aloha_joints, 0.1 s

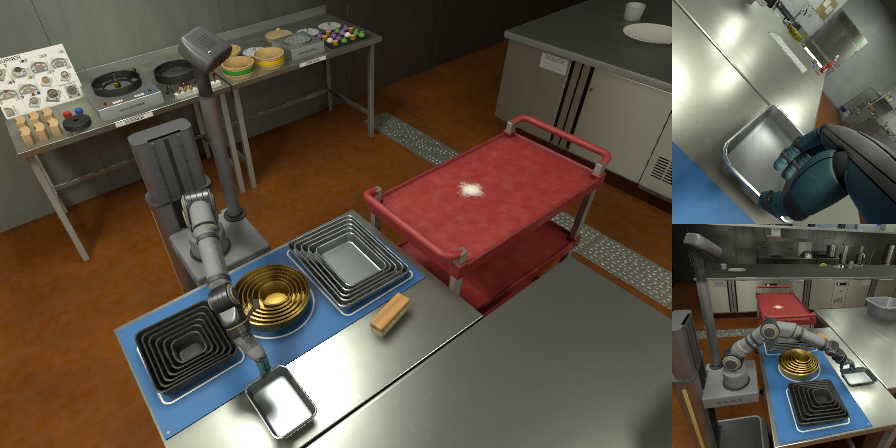R joints 11 39 -3 74 25 28 -33, 659 -100 872, 9 0 -100, 100 2 9, 25, tips 13 20 105, 18 58 105, 3 58 105. Torso joints 433. Base. Camera 1381 -303 1990, -63 41 -66, 58 82 -5
[0.198, 0.677, -0.061, 1.289, 0.444, 0.490, -0.568, 0.31, 0.013, 0.020, 0.105, 0.018, 0.058, 0.105, 0.003, 0.058, 0.105, 0.433, 0.000, 0.000, 0.000]

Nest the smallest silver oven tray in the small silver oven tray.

[0.199, 0.685, -0.056, 1.290, 0.448, 0.478, -0.572, 0.31, 0.013, 0.020, 0.105, 0.018, 0.057, 0.104, 0.003, 0.058, 0.105, 0.433, 0.000, 0.000, 0.000]
